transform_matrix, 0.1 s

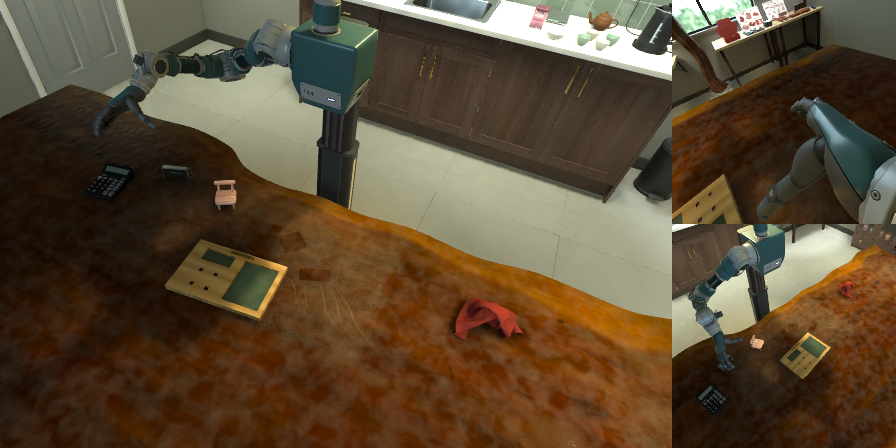R 427 -452 1101, 51 52 -68, 67 -74 -6, 96, tips 15 -29 112, 21 124 111, 4 127 111, -13 127 108, -30 121 88. Base. Camera 1123 529 1840, -65 -27 -71, -45 89 7
matrix: 0.532 0.673 0.513 0.427 0.430 -0.737 0.521 -0.452 0.729 -0.056 -0.682 1.101; gripper: 0.096; thumb: 0.015 -0.029 0.112; index: 0.021 0.124 0.111; middle: 0.004 0.127 0.111; ring: -0.013 0.127 0.108; little: -0.030 0.121 0.088
base: 0.000 0.000 0.000

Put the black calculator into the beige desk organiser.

matrix: 0.647 0.599 0.471 0.424 0.433 -0.798 0.420 -0.491 0.627 -0.068 -0.776 1.058; thumb: 0.015 -0.025 0.114; index: 0.021 0.121 0.113; middle: 0.004 0.125 0.111; ring: -0.013 0.125 0.109
